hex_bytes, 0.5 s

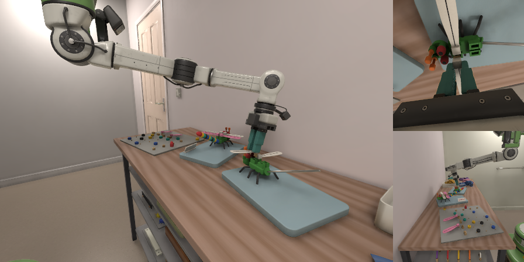R 197 203 592, -22 97 -9, 39 1 -92, 15. Base. Camera 325, 0 23 97, 100 1 0

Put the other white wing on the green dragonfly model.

82C7FC8A5800800800E19800800800
